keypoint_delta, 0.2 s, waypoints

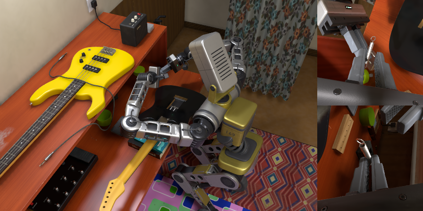R -24 1176 1358, -84 38 -38, -30 -92 -25, 7. L -18 1140 1293, 38 56 74, -11 82 -57, 16. Base. Camera 1368, -2 73 68, 100 3 0

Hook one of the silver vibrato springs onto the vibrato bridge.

R503498499495483491501495494 L500500500500500500500500500 B500500500
